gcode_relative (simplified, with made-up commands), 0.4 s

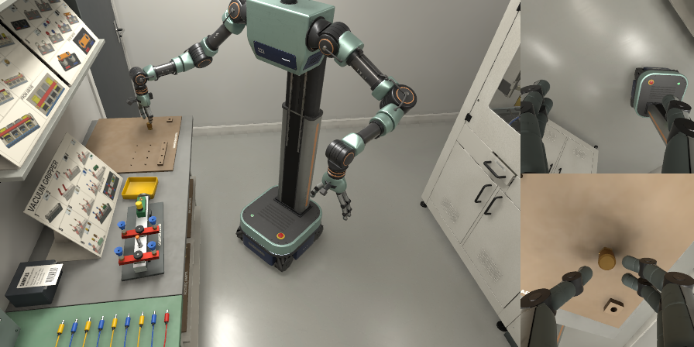R 464 -552 77, -1 -4 -100, -18 -98 4, 34, tips 0 -26 145, 12 25 147, -12 25 146. L 379 502 138, 0 0 -100, 0 -100 0, 126, tips 0 75 145, 12 -74 147, -12 -74 147. Base. Camera 1182 897 1046, -55 -51 -66, -68 73 1

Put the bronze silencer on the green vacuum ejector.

T1 G91 G1 X-0.8 Y0.3 Z-6.4 A0.0 B0.0 C0.0 S33.7
T2 G91 G1 X-0.3 Y-0.1 Z0.1
